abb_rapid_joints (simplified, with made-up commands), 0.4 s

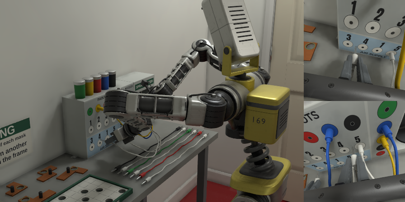R joints 110 15 -124 106 39 -64 -63, 553 -32 156, 82 5 -57, 0 -100 -8, 12. L joints 97 33 -125 113 21 -65 -69, 541 132 85, 82 0 -58, 0 -100 0, 12. Torso joints 380. Base. Camera -439 1338 756, 51 -80 -31, -84 -54 0
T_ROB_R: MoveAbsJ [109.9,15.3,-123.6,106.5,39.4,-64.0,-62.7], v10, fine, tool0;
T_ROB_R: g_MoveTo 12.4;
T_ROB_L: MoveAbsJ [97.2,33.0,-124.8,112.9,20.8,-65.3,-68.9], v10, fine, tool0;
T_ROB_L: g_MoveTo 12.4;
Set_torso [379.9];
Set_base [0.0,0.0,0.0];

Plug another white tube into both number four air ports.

T_ROB_R: MoveAbsJ [105.3,9.2,-123.3,100.9,38.1,-65.3,-60.7], v100, fine, tool0;
T_ROB_R: g_MoveTo 0.4;
T_ROB_L: MoveAbsJ [91.4,27.0,-124.0,105.2,18.8,-64.8,-66.9], v150, fine, tool0;
T_ROB_L: g_MoveTo 0.0;
Set_torso [383.5];
Set_base [0.1,0.0,0.0];
